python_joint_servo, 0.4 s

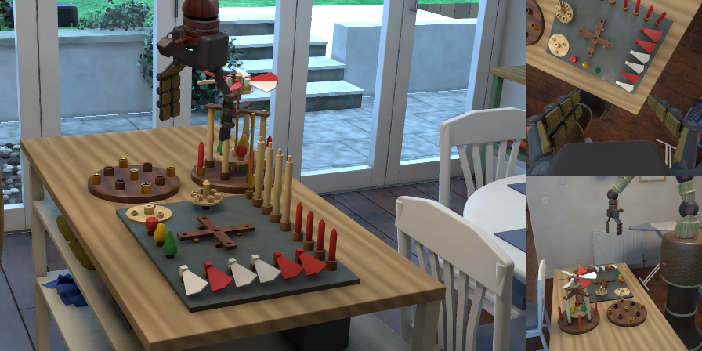R joints 36 12 26 99 10 45 -60, 477 -287 1124, 5 11 -99, 28 -95 -9, 122. Torso joints 377. Base. Camera -308 -1543 1561, 56 75 -33, 81 -58 5
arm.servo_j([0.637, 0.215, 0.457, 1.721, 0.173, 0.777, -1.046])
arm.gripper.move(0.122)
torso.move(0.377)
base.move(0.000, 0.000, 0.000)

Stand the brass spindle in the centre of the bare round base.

arm.servo_j([0.476, 0.298, 0.440, 1.606, 0.332, 0.828, -1.219])
arm.gripper.move(0.064)
